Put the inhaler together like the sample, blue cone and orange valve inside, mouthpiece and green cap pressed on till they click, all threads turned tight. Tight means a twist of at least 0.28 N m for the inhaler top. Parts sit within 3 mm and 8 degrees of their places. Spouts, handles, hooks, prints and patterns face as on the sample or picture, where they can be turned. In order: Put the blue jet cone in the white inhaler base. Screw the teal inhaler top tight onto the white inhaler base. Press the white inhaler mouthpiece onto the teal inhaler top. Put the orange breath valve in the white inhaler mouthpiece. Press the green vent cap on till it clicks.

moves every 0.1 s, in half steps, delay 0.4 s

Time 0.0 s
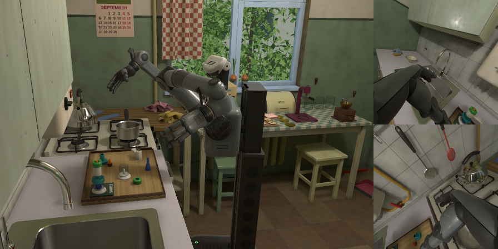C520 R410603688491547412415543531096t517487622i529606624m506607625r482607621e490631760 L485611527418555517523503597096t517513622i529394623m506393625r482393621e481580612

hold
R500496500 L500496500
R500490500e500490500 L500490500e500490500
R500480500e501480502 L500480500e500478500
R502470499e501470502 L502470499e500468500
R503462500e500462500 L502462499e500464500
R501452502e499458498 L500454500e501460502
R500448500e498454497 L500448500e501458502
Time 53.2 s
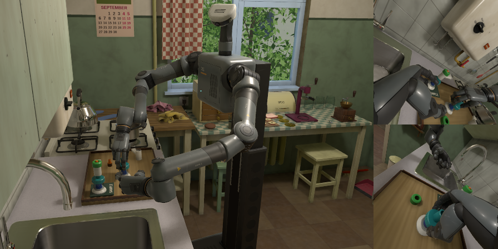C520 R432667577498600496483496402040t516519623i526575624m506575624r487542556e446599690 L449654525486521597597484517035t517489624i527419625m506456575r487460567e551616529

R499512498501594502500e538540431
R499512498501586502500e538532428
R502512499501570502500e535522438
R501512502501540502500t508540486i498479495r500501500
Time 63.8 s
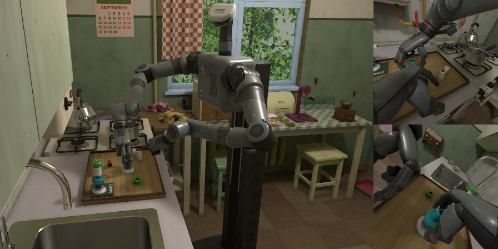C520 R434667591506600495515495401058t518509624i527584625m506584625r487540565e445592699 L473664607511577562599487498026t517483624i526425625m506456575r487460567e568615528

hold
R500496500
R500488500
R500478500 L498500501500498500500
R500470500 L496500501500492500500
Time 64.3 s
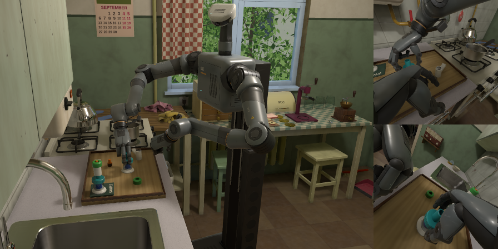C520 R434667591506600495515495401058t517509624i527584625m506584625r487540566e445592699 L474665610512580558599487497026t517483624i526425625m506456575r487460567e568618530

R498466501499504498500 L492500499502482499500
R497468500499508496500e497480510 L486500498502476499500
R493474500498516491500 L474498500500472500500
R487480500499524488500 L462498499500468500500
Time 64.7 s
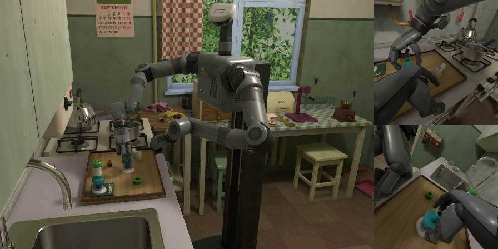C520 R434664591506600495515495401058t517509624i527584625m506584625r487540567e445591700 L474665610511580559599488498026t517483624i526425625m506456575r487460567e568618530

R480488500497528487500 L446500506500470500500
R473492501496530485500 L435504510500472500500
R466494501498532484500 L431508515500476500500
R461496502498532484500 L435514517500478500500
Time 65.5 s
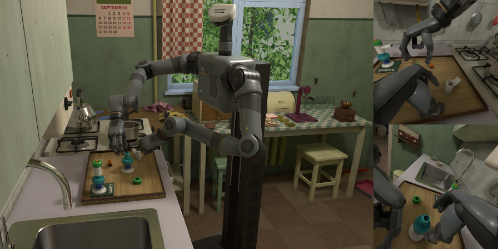C520 R428655591518598489485492401058t517509624i527584625m506584625r487540567e445588704 L456666611490580559593487534026t517483624i526425625m506456575r487460567e562635546

R462506516497532487500e504498515 L497504502
R465508520497532487500
R467510523498532484500
R471512525498534484500
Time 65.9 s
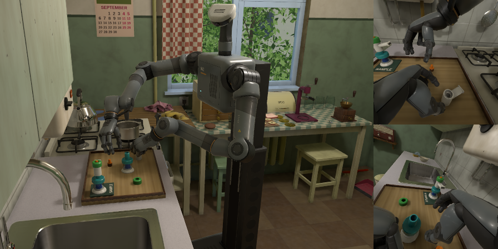C520 R420655592525595481461492408058t517509624i527584625m506584625r487540567e446589706 L447669615483580557589487545026t517483624i526425625m506456575r487460567e556640554

R476510528497532487500
R480512530497532487500
R485514529496532485500
R488516530496532485500
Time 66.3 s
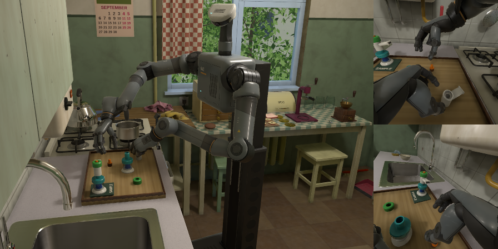C520 R412657596531591472439496421058t517509624i527584625m506584625r487540567e447590709 L447670615482580557588487546026t517483624i526425625m506456575r487460567e556641555

R494516528496532485500
R497516525498532484500
R500518523498532484500
R502518519497532487500
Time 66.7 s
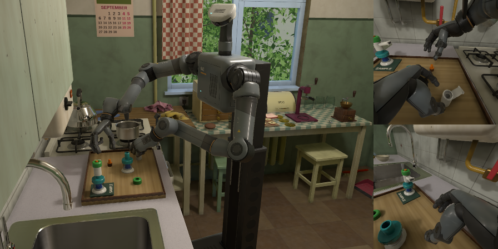C520 R407659602532587462422502438058t517509624i527584625m506584625r487540567e449593715 L447670615482580557588487546026t517483624i526425625m506456575r487460567e556641555

R504520512497530487500
R505518506497528487500
R506514501497522490500
R504510499498514494500
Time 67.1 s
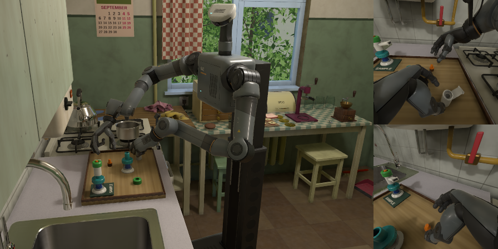C520 R406663608532582452410511458058t517509624i527584625m506584625r487540567e453599720 L447670615482580557588487546026t517483624i526425625m506456575r487460567e556641555

R502504499500506497500
hold
hold
hold
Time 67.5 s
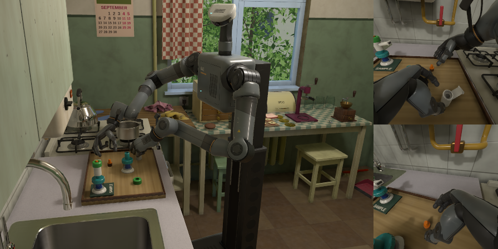C520 R407666609529578444405519477058t517509624i527584625m506584625r487540567e457605722 L447670615482580557588487546026t517483624i526425625m506456575r487460567e556641555

hold
Rt500498500i500503500m500495498
Rt500491501i501510501m500482489
Rt500483499i502516500m500464469
Rt500481498i501516499m500467461
Ri501511498m500480464
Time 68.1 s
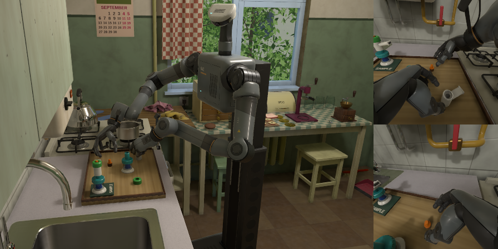C520 R407667609529578444404520479058t517509624i527584625m506584625r487540567e457606721 L447670615482580557588487546026t517483624i526425625m506456575r487460567e556641555

R501500502t500493498
hold
R500500500m500500497
hold
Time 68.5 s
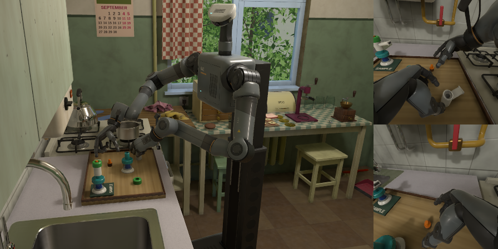C520 R407667609529578444404520479064t517494624i528600625m506550596r487540567e457606721 L447670615482580557588487546026t517483624i526425625m506456575r487460567e556641555

hold
Rm500500499
Rt500502501i500499500
Rt500513502i499494501 L501502502
Rt500519502i499489501 L499506506
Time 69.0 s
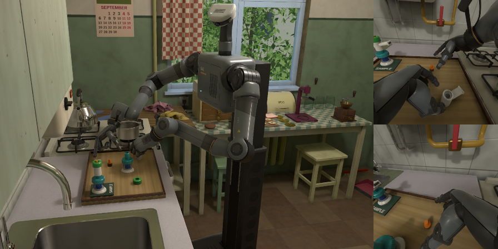C520 R407667609529578444404520479070t517487622i529605624m506544575r487540567e457606722 L447670615482580557588487546026t517483624i526425625m506456575r487460567e556641555

Ri499490500 L497514510e496502505
Rt500511500 L495518514501498502500e496504508
Rt500511500i499493499 L494520515
Rt500514500i499491500 L497520515
Rt500513500i499490500 L497518512
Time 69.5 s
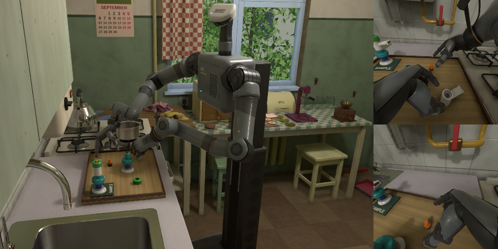C520 R407667609529578444404520479051t517502624i528594626m506544575r487540567e457606722 L447670616482580557588487546026t517483624i526425625m506456575r487460567e556641556

Rt500509500i499489500 L496518511t500499500i500501500
Rt500507500i499489500 L497514510t500494500i499506500
Rt500505500i499488500 L498510507
Rt500499499i499496499 L498506504t500495500i499506500
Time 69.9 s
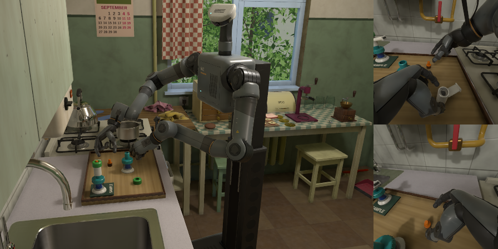C520 R407667609529578444404520479031t517516624i527584625m506544575r487540567e457606722 L446675619481580557588488546026t517483624i526425625m506456575r487460567e555642558

Rt500507498i499491498m500500498r500500498 L500502503t500495500i499506500
Rt500501500i500497500m500501500r500500501 Lt500496500i499506500
Rt500506499i499492499m500500499r500500499 Lt500501500i499506500
Rt501509498i499489497m500500497r500500497 Lt500499499i500503499
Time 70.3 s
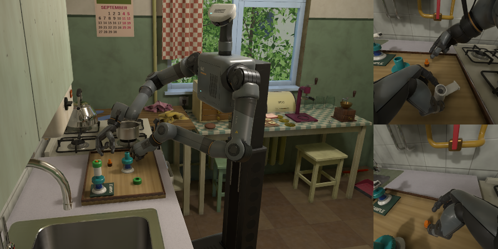C520 R407667609529578444404520479016t517525624i526570625m506544575r487540567e457606722 L445678621481580557588488546018t517478624i526430625m506456575r487460567e554643560

Rt500501500i500499500m500500501r500500501 Lt501492498i499507497m500500498r500500498
Rt500496501i501505501m500500502r500500502 L500498500t502485497i499512496m500500497r500500497
Rr500500502 L500494500t502482496i499515495
L502486499m500500497r500500497
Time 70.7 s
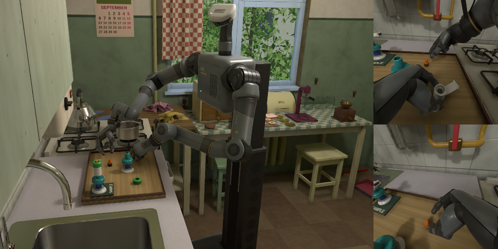C520 R407667609529578444404520479009t517528623i525564624m506544574r487540566e457606722 L445678621481580557588488546015t516477624i525435626m506456575r487460567e554643560

L502478499500502500500i499515495m500500497r500500497
L505468494500504500500m500500497r500500497
L511462484500508500500t504485496m500500497r500500497
L515456471500512500500
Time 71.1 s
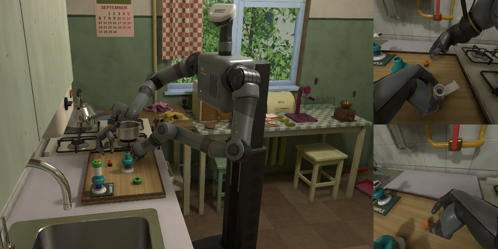C520 R407667609529578444404520479011t517527623i525566624m506544575r487540567e457606722 L445677621481580557588487546012t515474623i525436625m506456573r487460564e554643560

L519450455501516502500m500500497r500500497
L516448445503518500500e509454430
L507446437503518500500m500500497r500499498e503446425
L493450432500518500500
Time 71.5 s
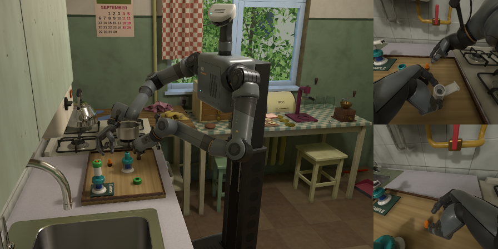C520 R407667609529577444404520479012t517526623i525566624m506544575r487540567e457606722 L447670619484580558590488542011t515474623i525436625m506456569r487460561e554641557

L476454433500518500500m500500497r500499499
L461464439503518500500
L453476445503516500500m500499499r500499499
L454490457501514502500
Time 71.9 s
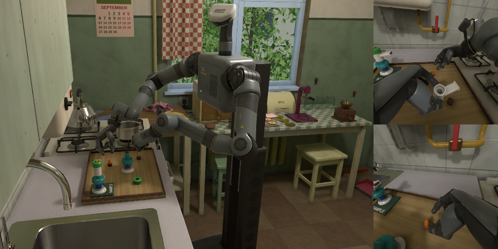C520 R407667609529578444404520479012t517526623i525566624m506544575r487540567e457606722 L449659606491579561594488531011t515474623i525436625m506456566r487459558e556632543

L461502469501514502500
L471508479500512500500
L485510491500508500500
L496506498
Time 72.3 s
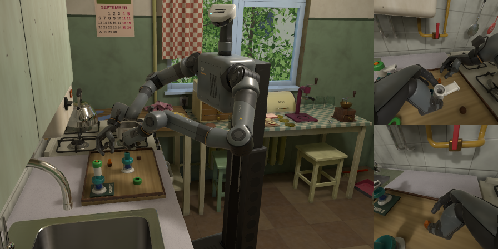C520 R407667609529578444404520479012t517526623i525566624m506544575r487540567e457606722 L441652594498578562598488518012t515474623i525436625m506455563r487458557e550621533

L500504500
L500500500
Lt505485496r500499500
hold
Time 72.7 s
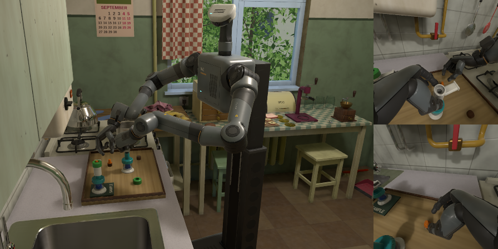C520 R407667609529578444404520479012t517526623i525566624m506544575r487540567e457606722 L436654590503578563599488510012t515474623i525436625m506455564r487458557e544618532

R502504499 L500502503
R504508495 L500506503500502497500
R505514491 L501510502501502494500
R507520487 L500516500
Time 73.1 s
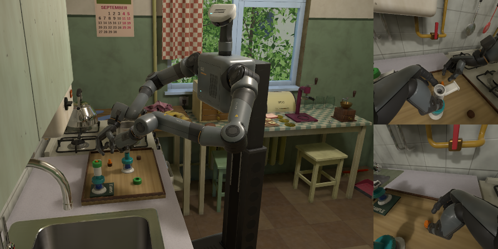C520 R407667609529578444404520479012t517526623i525566624m506544575r487540567e457606722 L436654590503578563599488510012t516474623i525436625m506455564r486457557e544618532

R507522487e500512487 L500520500
R509520485i500501500e500510487 L500518500
R507516490t500505500i500497500 L500516500
R507512492 L502516499499500498500
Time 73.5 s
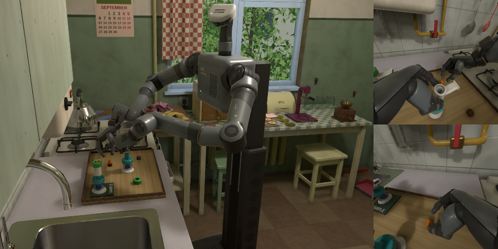C520 R408669608529578444404520479012t517526623i525566624m506544575r487540567e458608721 L436656590505578563598485509012t517474623i525436625m506455564r486457557e543618532

R504508495 L500514500
Rt500504500i500496500 L500510500
R497500500
Rt500503500i500496500
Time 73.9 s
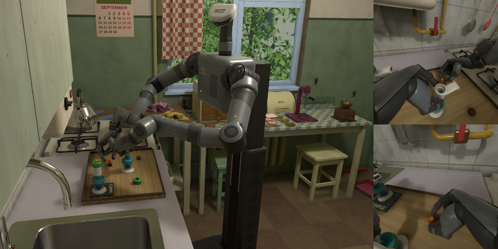C520 R410673605529578444404520479010t517528623i525565625m506544575r487540567e458610718 L436659591506578563599486509012t518474623i525436625m506455564r486457557e543619533

Rt500503500i500496500
Rt500503500i500496500 Lt501484496
Rt500499500i500498500
Rt501505498i500495498m500500499r500500499
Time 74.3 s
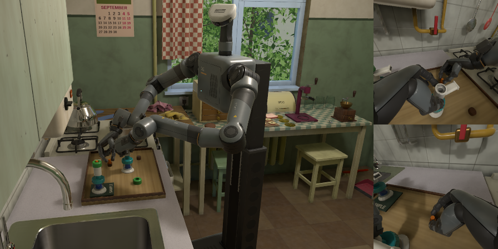C520 R410674605529578444404520479003t517533623i525561625m506544575r487540567e458611717 L436659591506578563599485509012t518474623i525436625m506455564r486457557e543619533

Rt501511496i499490496m500500497r500500497
Rt502516495i499487494
Rm500500497r500500497
Ri499487495m500500497r500500497 Lt502473491i498526489m500500501
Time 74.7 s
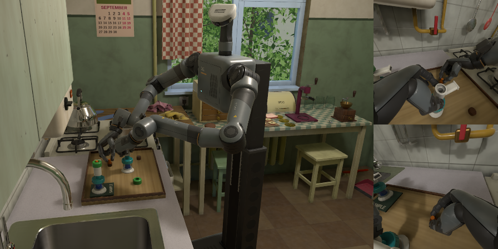C520 R410674605529578444404520479001t517533624i525559625m506544575r487540567e458611717 L436659591506578563599485509012t518474623i525436625m506455564r486457557e543619533

Rt503513496m500500497r500500497 L502510499t504462484i497536481
Rm500500497r500500497 L502514499t505461483i497537480
Rm500500497r500500497 L502518499t506461483m500500499
L502526499
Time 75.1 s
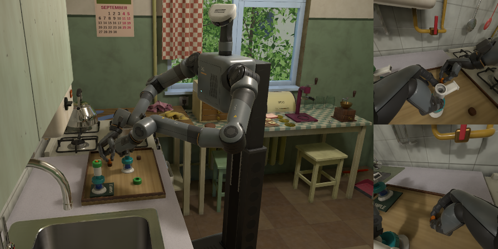C520 R410674605529578444404520479000t516536623i524557624m506544572r487540563e458611717 L436659591506578563599485509012t517474623i525436625m506455564r486457557e543619533

Rt504513496m500500497r500501498 L502534499
L500534500
Rm500500497r500501498 L502536499
L502538499
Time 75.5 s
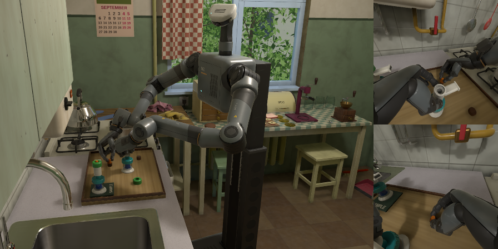C520 R410674605529578444404520479000t515536623i524557624m506544568r487540559e458611717 L436660591505578563599486509011t514473623i525437624m506455564r486457557e543619533

hold
Rm500501499r500501499
hold
L502534499
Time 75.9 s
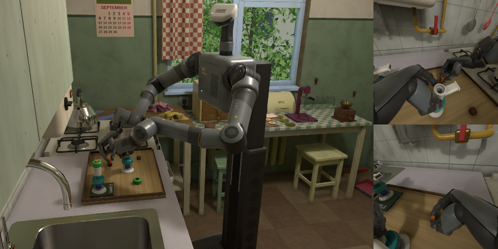C520 R411673605529578444404520479000t515537623i524557624m506544565r487541557e458611717 L436661591505577563599487509011t515473623i525437624m506455563r486457557e543620534

L502532499
L502528499
L502520499
L502512499t506463484i497535481
R496500498 L502506499t503481495i498518494
R497496500 L502504499t501500500i500500501
R497488500 L502502499t501501500i500499500
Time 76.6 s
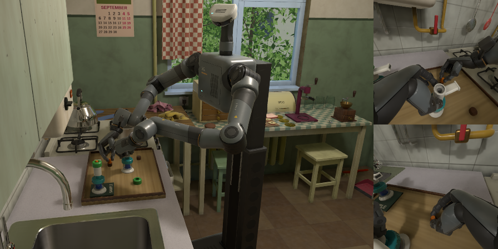C520 R411673605529578444404520479000t515537623i524557624m506545563r486542556e458611717 L436661591505577563599487509011t515473623i525437624m506455563r486457557e543620534

R499476498t505513496 Lt501502500i500499500
R499462496 L500502500t501502500i500499499
R499450488500504500500 L500498497t500503500i500498500
R501438479500506500500 L500490493t501508500i501491500m500501505r500502504
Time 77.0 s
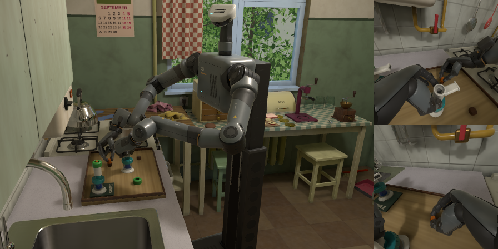C520 R410673605529577444404520479000t516536623i524557624m506545563r486542556e458611717 L436661591506578563598485509012t514474623i525436625m506455563r486457557e543620534

R504428469500506500500 L499482486t502506500i501491500m500502507r500502506
R511426461500506500500e483480481 L500476480500498500500t502503500i501494500m500502507r500502507
R521428456500508500500e483484475 L502474476500492500500t501499500i500499500m500500506r500501505
R538438461501508502500e489492479 L509480473500482500500t500504500i500496500m500499505r500501504
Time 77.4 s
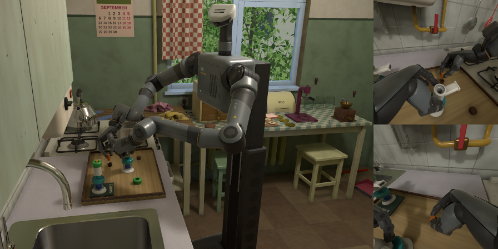C520 R410666604528577443404520480000t516536623i524558624m506545563r486542556e457608718 L436661590506578562598485509016t515477623i525434625m506455563r486457557e543620534

R555446470501508502500e495500486 L517488467498472501500
R565460483500508500500e501506494 L528498461498468501500t500504500
R570474496500508500500e505510504 L537506456498466501500i500498500
R562492505500508500500e509514505 L543516451497464500500
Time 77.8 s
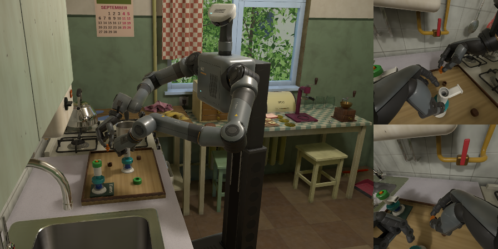C520 R412650596525577442403520485000t517536623i524558624m506545563r486542556e453605714 L435656586504578563598485512024t516482623i526426625m506457571r487459564e544617532

R549506508500508500500e510516507 L547526449497464500500
R532514506 L548534448498464501500
R515514503500502500500 L548538451498464501500
R507508502 L544538456497464500500e562524531
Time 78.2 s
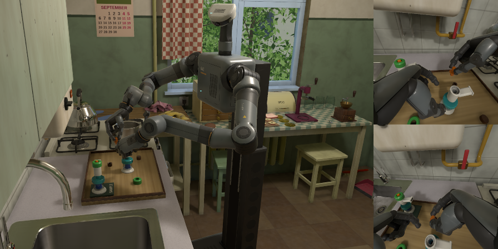C520 R425641591521578441402520492000t517536623i524558624m506545563r486542556e453605713 L440655578489579561593486534030t516486623i526422625m506456575r487460566e555619531

L538540464497464500500e549530538
L526542475498464501500e535538546
L515540486498466501500
L506532495497474500500
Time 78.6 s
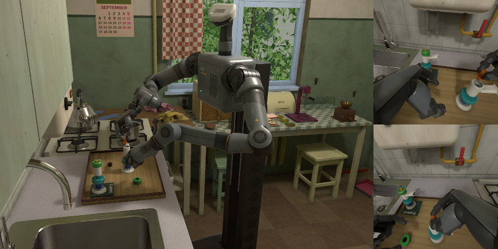C520 R432643593518578440402520496000t517536623i524558624m506545563r486542556e455608714 L450661566473579554580487559031t516486623i526421625m506456575r487460566e571623535

L502522499497482500500
L500512500500490500500
R500502500 L501506502500496500500
hold
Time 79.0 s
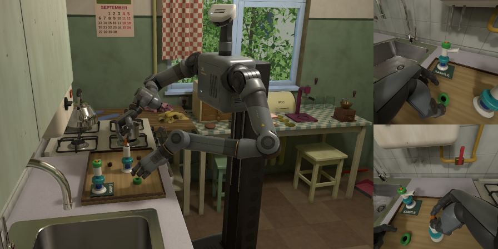C520 R433643593518578440402520496000t517536623i524558624m506545563r486542556e455609714 L455670560459580544562489578031t516486623i526421625m506456575r487460566e580631544

L498500501
hold
L497504502
R504502499 L495508504
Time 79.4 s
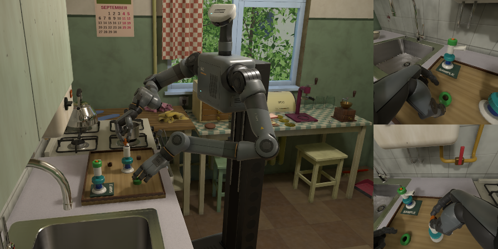C520 R433643593518578440402520496000t517536623i524558624m506545563r486542556e455609714 L455673560455580540555489583031t516486623i526421625m506456575r487460566e580634549

R507506500 L492514506500502500500
R506512501 L489520509
R503514500 L489524511
R500516500 L489522511t501499500
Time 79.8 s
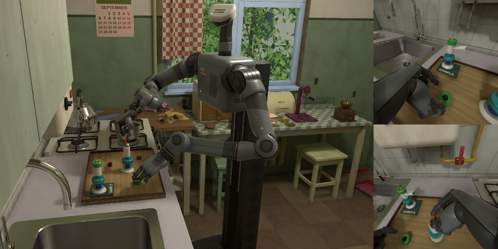C520 R433643593518578440402520496000t517536623i524558624m506545563r486542556e455609714 L455673560455580539555490583031t516486623i526421625m506456575r487460566e580635549

R500516500 L489516509t501495500i500505500
R500514500t504512496 L492512506
Rt502506498i499493497 L496508505i500505500
Rt500499500i500501500 Lt500496500i500505500
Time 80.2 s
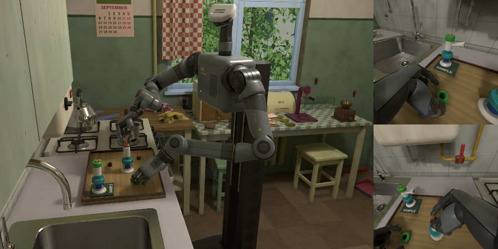C520 R434645593518578440402520496000t517536623i524558624m506545563r486542556e456610714 L453677562456580540555489583031t516486623i526421625m506456575r487460566e577636551

L500500500i500505500
Rt500499500i500502500 Lt500497500i500505500
Rt500498500i500502500 Lt500497500i500505500
Rt500497500i500502500 Li500504499
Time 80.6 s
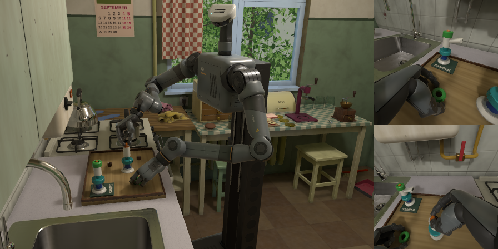C520 R434648593518578440402520496000t517536623i524558624m506545563r486542556e457611714 L451680563456580540555490583024t517482623i526426625m506456575r487460566e576638552

Lt500491499i499509498m500500497r500499498
Rt500498500i500501500m500499505r500499504 Lt501485497i499514496r500500497
Rt500498500i500501500m500500506r500498506 Lt501484497m500500497
Rt501498500i500501500m500500506r500498508 Lt502483497i499515496m500500497r500500497
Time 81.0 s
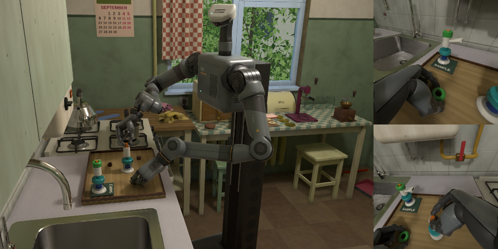C520 R434648593518578440402520496002t516534623i525560625m506545563r486542556e457611714 L451680563456580540555490583020t517480623i526430625m506456575r487460566e576638552

Rm500500506 Lm500500497r500500497
Rm500499505r500500504 Lm500500497
Rm500499504r500500503 Lt503484496m500500497r500500497
R501498502 L500498500
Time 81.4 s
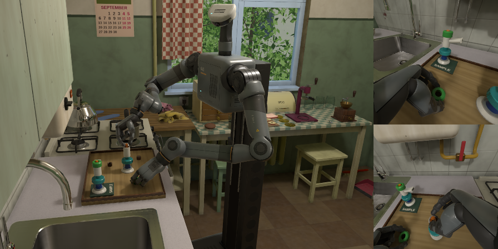C520 R434648593518578440402520496005t516531623i525562625m506544567r487541559e457611714 L451680563456580540555490583018t516478623i525432625m506456572r487460564e576638552

R500494503m500500501 L500492500i499516495m500500497r500499497
R496484508 L500478503
R497472515 L496460508m500500497
R498464530 L491440517m500499498r500499499e482492483
